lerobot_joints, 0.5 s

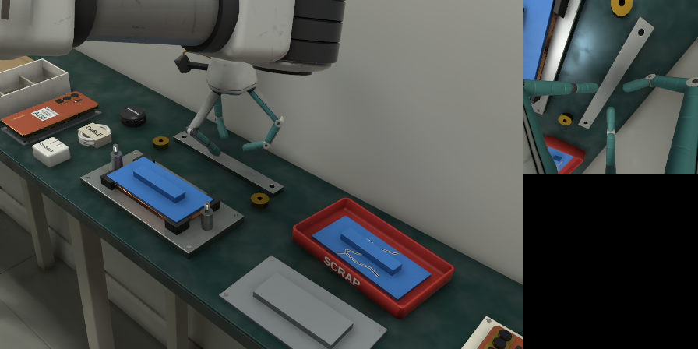R joints 76 15 -102 80 78 -73 67, 608 9 12, 0 0 -100, 100 3 0, 47, tips 0 -30 168, 26 15 168, -26 15 168. Torso joints 444. Base. Camera -36 -615 623, 62 53 -58, 68 -73 6
{"j1.pos": 76.2, "j2.pos": 14.6, "j3.pos": -101.6, "j4.pos": 80.2, "j5.pos": 78.2, "j6.pos": -72.9, "j7.pos": 67.1, "grip.pos": 27, "thumb_x.pos": 0.0, "thumb_y.pos": -29.7, "thumb_z.pos": 167.8, "index_x.pos": 26.0, "index_y.pos": 14.6, "index_z.pos": 167.5, "middle_x.pos": -26.1, "middle_y.pos": 15.2, "middle_z.pos": 167.9, "t1.pos": 443.9, "forward.pos": 0.0, "left.pos": 0.0, "turn_left.pos": 0.0}

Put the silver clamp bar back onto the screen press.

{"j1.pos": 74.9, "j2.pos": 13.9, "j3.pos": -101.9, "j4.pos": 78.4, "j5.pos": 77.6, "j6.pos": -72.0, "j7.pos": 66.2, "grip.pos": 27, "thumb_x.pos": 0.0, "thumb_y.pos": -29.8, "thumb_z.pos": 167.7, "index_x.pos": 26.2, "index_y.pos": 14.6, "index_z.pos": 167.4, "middle_x.pos": -26.1, "middle_y.pos": 15.3, "middle_z.pos": 167.8, "t1.pos": 443.9, "forward.pos": 0.0, "left.pos": 0.1, "turn_left.pos": 0.0}
